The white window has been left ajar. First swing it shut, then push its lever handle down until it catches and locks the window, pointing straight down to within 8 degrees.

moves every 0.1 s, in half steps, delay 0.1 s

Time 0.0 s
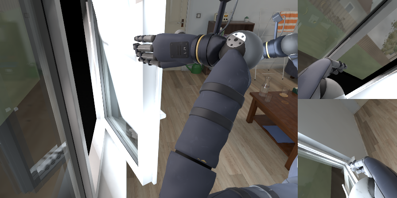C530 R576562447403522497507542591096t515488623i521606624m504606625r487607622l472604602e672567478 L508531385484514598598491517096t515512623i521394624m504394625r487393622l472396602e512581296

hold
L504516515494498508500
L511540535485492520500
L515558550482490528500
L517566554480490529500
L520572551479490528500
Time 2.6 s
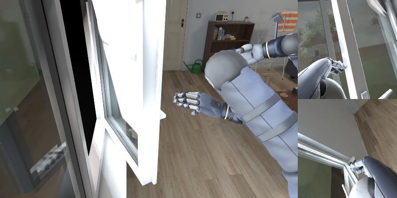C530 R576562448402522497507542590096t515488623i521606624m504606625r487607622l472604602e672567478 L539605422430554547564576509096t515512623i521394624m504394625r487393622l472396602e545543361

L512556571465490508500e527564563
L502558577467490507500e511578553
L483558579467488504500e500590544
L461558575469484500500e491598533
L457548554476484499500e492584522
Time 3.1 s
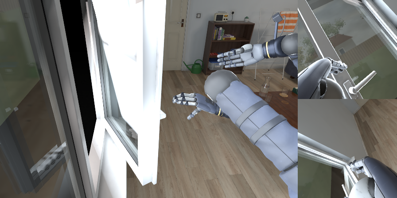C530 R576562448402522497507542590096t515488623i521606624m504606625r487607622l472604602e672567478 L538621442422560518560580490096t515512623i521394624m504394625r487393622l472396602e551562378

L474524522
L493504504
hold
L500498497500500500500
hold
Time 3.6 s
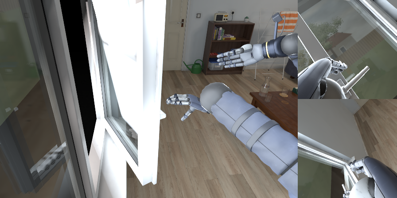C530 R576562447402522497507542591096t515488623i521606624m504606625r487607622l472604602e672567478 L534625446422562509560579488096t515512623i521394624m504394625r487393622l472396602e551573381

hold
hold
L474500485e469508482
L452498470e441520464
L443500467e440520459
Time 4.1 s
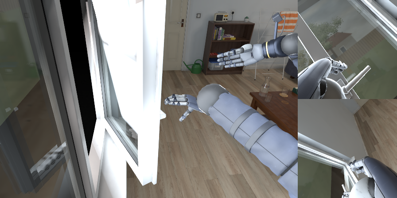C530 R576562448402522497507542590096t515488623i521606624m504606625r487607622l472604602e672567478 L530625445422562509560579487096t515512623i521394624m504394625r487393622l472396602e548574380

L447500468e451516463
L456502472495500507500e460518468
L461504475490500513500e470516473
L453504472486500514500e470510470
L447504468484500516500r498498500
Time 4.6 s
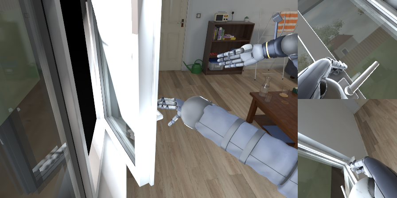C530 R576562448402522497507542590096t515488623i521606624m504606625r487607622l472604602e672567478 L517626437418557506555581483096t515512623i521394624m504394625r488394622l472396602e535579370

L444504464483498517500
L444504464481498518500r498497499e477498472
L446502467482498515500e472514469
L449502470480498514500e467520460
L447502471480498514500r501501500e468522459
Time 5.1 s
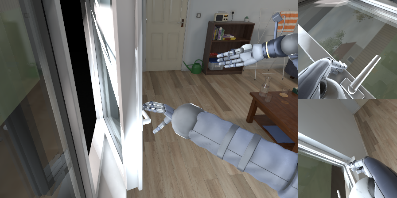C530 R576562447403522497507542591096t515488623i521606624m504606625r487607622l472604602e672567478 L500626426410542495541585467096t515512623i521394624m504394625r487392621l472396602e526581360

L446502470480498514500e470524458
L447498468480496514500e474516459
L447500468480496514500e479516465
L446500470479496512500e479514463
L447498471479494512500e479518460
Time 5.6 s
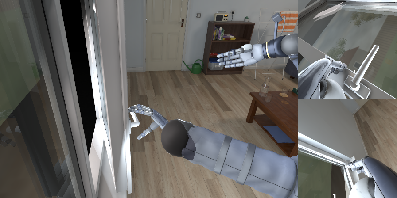C530 R576562447403522497507542590096t515488623i521606624m504606625r487607622l472604602e672567478 L487626419405529486532582453096t515512623i521394624m504394625r488393621l472396602e520585352

L450496471479494512500e481520461
L451498473478494511500e484516469
L453496475479492510500e487510472
Re497504500 L454498476478492508500e488514471
L455496478478492508500e490512469
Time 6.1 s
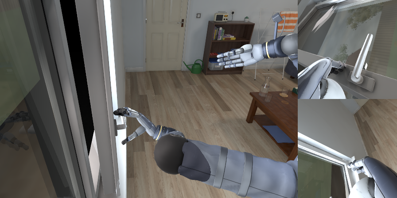C530 R576562447402522497507542590096t515488623i521606624m504606625r487607622l472604602e672567478 L473624411404515475528574439096t515512623i521394624m504393625r488393621l472396602e516589342

L456496479479492510500e492514475
L458496481481492508500e494512477
L460496484481494505500e494512477
L463494487481494505500
L467496489483492504500
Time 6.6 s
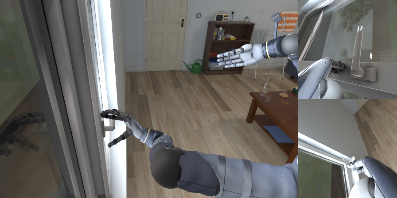C530 R576562447403522497507542590096t515488623i521606624m504606625r487607622l472604602e672567478 L461623405406502466528562427096t515512623i521394624m504393625r488393621l472396602e514593335

L472496492485492504500
L475496492485494504500
L476496494487494503500
L476496494490494503500e500506500
L478496495491496502500e499508496
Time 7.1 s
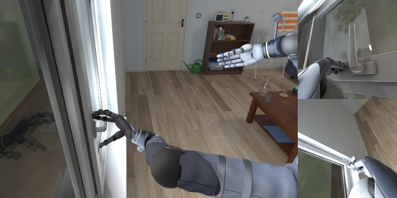C530 R576562447402522497507542590096t515488623i521606624m504606625r487607622l472604602e672567478 L453621403409493460531552420096t515512623i521394624m504394625r488393621l472396602e514593335

L476498494494498500500e498510494
L483500496497498500500e499510496
hold
hold
L486500496i501499500
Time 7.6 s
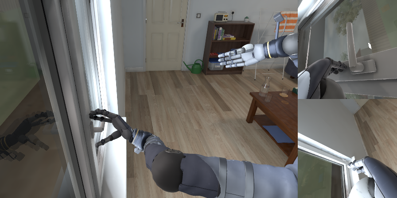C530 R577562447402522497507542590096t515488623i521606624m504606625r487607622l472604602e672567478 L452621403409490460531549419096t515512623i520395624m504394625r488393621l472396602e513595334

L488500502i502499500
L504502530
L520504564i503498499
L522514586i501499500
L517520585i499500500e540528582
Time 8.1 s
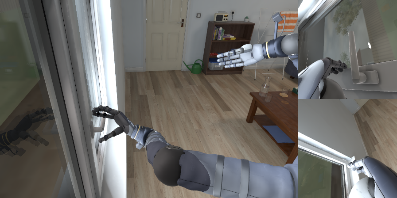C530 R575562447403522497507542591096t515488623i521606624m504606625r487607622l472604602e672567478 L454622412409491459532550419096t515512623i522394624m504394625r488393621l472396602e516597340

L508534566i499500500e542536572
L500548547e543546555
L494560521502502499500e535548536
L491564502500506497500
L491574489496510493500i503502501
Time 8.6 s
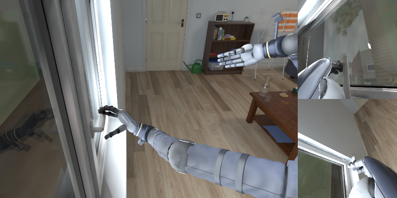C530 R576562447402522497507542590096t515488623i521606624m504606625r487607622l472604602e672567478 L455632425409491458532551420096t515512623i516391622m504394625r488393621l472396602e527608358

L489592481493512488500i508506503
L486606470490514485500i511513507e484538456
L480608457486514483500i514516509m503502501e476532440
L481602443484512484500i515525513m502502501e473520434
L481594425484512484500i515524512m503504501e469508429
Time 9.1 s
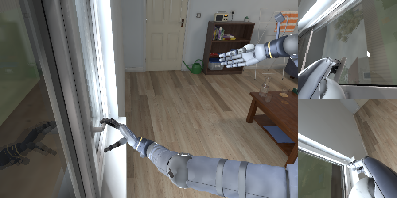C530 R578562448402522497507542590096t515488623i521606624m504606625r487607622l472604602e673567478 L455647421404496471523551417096t515512623i512376614m500389624r488393621l472396602e525615351

L481586412484510484500i513532514m504507501
L483576402484510484500i511535514m504510502
L482564398484510484500i508537513m504513503r500509503
L480554395487508485500i506534510m504514502
L478540399490502488500m503514502r502516506e483498415
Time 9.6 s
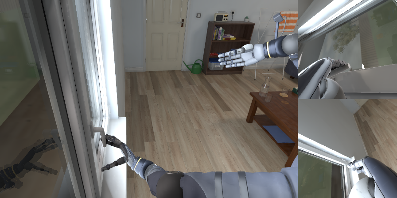C530 R577563449402522497507543590096t515488623i521606624m504606625r487607622l472604602e672567478 L455659405401504489512542410096t515512623i526391623m505388624r486380616l472395602e515612328

L477528407i502525506m501514502r502520507
L477522423i499522505m499514502r501525509
Lm499517503
Li496524506m498518503r500528510
L478524427500492497500m498519503r501530510
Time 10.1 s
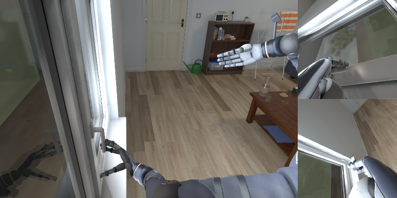C530 R578563451402522497507543590096t515488623i521606624m504606625r487607622l472604602e672567478 L455660402401506490511539408096t515512623i529392623m507388624r487378615l472395602e514612322

Li495523506m498520503r501532510
Li494524506m497521502r501534510
L479524431m497521502r501536510
L494522461i494523506m497522502r501538509
L515518496r502539509
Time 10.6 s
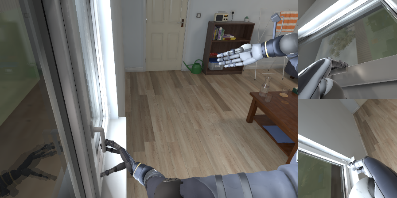C530 R577563451402522497507543590096t515488623i521606624m504606625r487607622l472604602e670566478 L456660403401506490512537408096t515512623i526394624m505391625r486382617l472396602e514612321

L544512512i495519504m499519501r502538506e509510542
L575504521i495512502m500513500r502534503
L601492527i496505501m500511500
L609476534i499490498m500495500r500507500
L610478538i502482496m501486499r499481498e509504529
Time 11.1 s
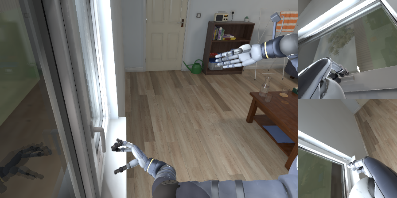C530 R574562446403522497506542591096t515488623i521606624m504606625r487607622l472604602e671567478 L471660408401507486516538409085t515512623i518414629m503410626r489423624l472396602e516614329

R501502507 L593486530i502483496m501486499r499472498e510502534
R490502498 L550494513i502489497m501491499r499480497
Lr500489498
Lr500496499
hold
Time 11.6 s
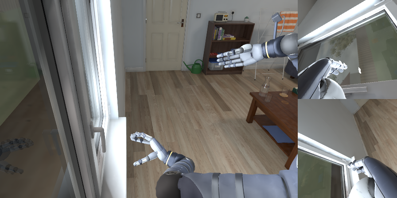C530 R575562447403522497507542590096t515488623i521606624m504606625r487607622l472604602e673567478 L487657413401507487515539409096t515512623i521394624m504394626r488394622l472396602e518615335

R503500500
hold
hold
hold
hold
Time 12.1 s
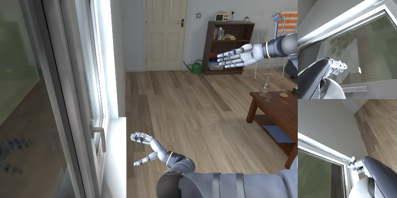C530 R576562447403522497507542590096t515488623i521606624m504606625r487607622l472604602e672567478 L488657413401507487515539409096t515512623i521394624m504394625r488393622l472396602e518615335

hold
hold
hold
hold
hold
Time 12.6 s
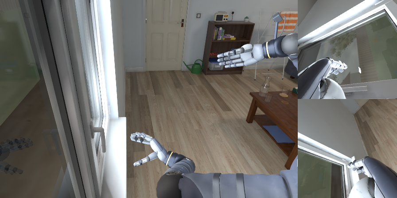C530 R576562447402522497507542590096t515488623i521606624m504606625r487607622l472604602e672567478 L488657413401507487515539409096t515512623i521394624m504394625r488393622l472396602e518615335

hold
hold
hold
hold
hold
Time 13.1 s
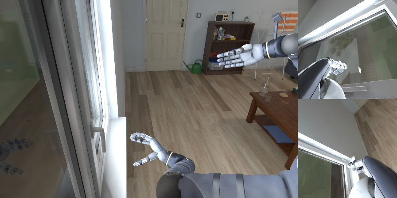C530 R576562447403522497507542590096t515488623i521606624m504606625r487607622l472604602e672567478 L488657413401507487515539409096t515512623i521394624m504394625r488393622l472396602e518615335

done
